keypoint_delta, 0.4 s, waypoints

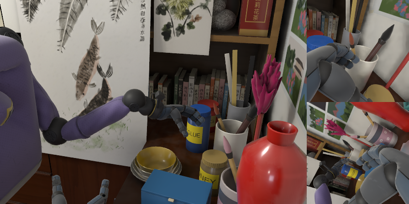R -152 406 482, -1 -17 98, 97 24 5, 83, tips 17 -11 104, 26 92 107, 7 92 107. L 127 436 795, 68 57 -46, -55 0 -83, 83, tips 17 11 104, 26 -92 107, 7 -92 107. Camera 639, 0 40 91, 100 -1 0

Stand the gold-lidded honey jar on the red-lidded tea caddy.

R500536500501500501501500501 L500536499
